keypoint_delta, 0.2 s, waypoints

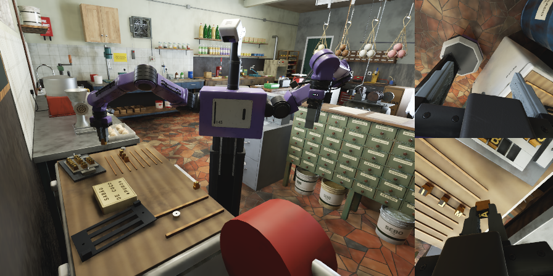R -538 438 1091, 1 100 0, -100 1 7, 17. L 400 224 791, 0 100 -1, -57 -1 -82, 94. Base. Camera 562, 1 36 93, 100 -3 0

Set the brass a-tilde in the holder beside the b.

R462503455480500510519499486 L500500500499501501501500500 B500500500
